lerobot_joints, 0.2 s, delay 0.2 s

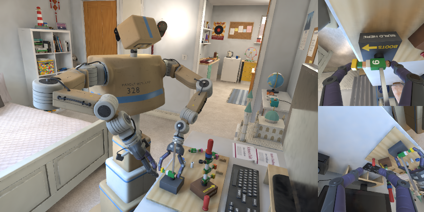R joints 90 55 -98 103 -48 1 -6, 470 -236 981, 33 45 -83, -81 59 0, 36, tips 0 -26 146, 0 26 147. L joints 79 5 -126 88 -19 -15 1, 369 -35 816, 17 -52 -84, 96 29 2, 89, tips 0 55 146, 0 -50 147. Torso joints 558. Base. Camera 939 -695 1464, -67 66 -33, 69 72 5
{"right_j1.pos": 89.6, "right_j2.pos": 54.7, "right_j3.pos": -97.6, "right_j4.pos": 103.4, "right_j5.pos": -47.9, "right_j6.pos": 0.8, "right_j7.pos": -5.7, "right_grip.pos": 28, "right_thumb_x.pos": 0.0, "right_thumb_y.pos": -26.4, "right_thumb_z.pos": 145.8, "right_index_x.pos": 0.0, "right_index_y.pos": 25.9, "right_index_z.pos": 146.7, "left_j1.pos": 78.6, "left_j2.pos": 5.3, "left_j3.pos": -125.6, "left_j4.pos": 87.6, "left_j5.pos": -19.1, "left_j6.pos": -14.8, "left_j7.pos": 1.4, "left_grip.pos": 70, "left_thumb_x.pos": 0.0, "left_thumb_y.pos": 54.9, "left_thumb_z.pos": 146.0, "left_index_x.pos": 0.0, "left_index_y.pos": -50.3, "left_index_z.pos": 146.6, "t1.pos": 558.5, "forward.pos": 0.0, "left.pos": 0.0, "turn_left.pos": 0.0}

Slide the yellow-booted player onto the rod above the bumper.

{"right_j1.pos": 89.7, "right_j2.pos": 54.7, "right_j3.pos": -97.6, "right_j4.pos": 103.4, "right_j5.pos": -48.0, "right_j6.pos": 0.8, "right_j7.pos": -5.6, "right_grip.pos": 28, "right_thumb_x.pos": 0.0, "right_thumb_y.pos": -26.0, "right_thumb_z.pos": 145.9, "right_index_x.pos": 0.0, "right_index_y.pos": 26.6, "right_index_z.pos": 146.7, "left_j1.pos": 78.4, "left_j2.pos": 5.6, "left_j3.pos": -125.0, "left_j4.pos": 87.8, "left_j5.pos": -19.5, "left_j6.pos": -15.0, "left_j7.pos": 1.2, "left_grip.pos": 76, "left_thumb_x.pos": 0.0, "left_thumb_y.pos": 59.2, "left_thumb_z.pos": 145.9, "left_index_x.pos": 0.0, "left_index_y.pos": -54.3, "left_index_z.pos": 146.5, "t1.pos": 558.1, "forward.pos": 0.1, "left.pos": 0.2, "turn_left.pos": 0.0}
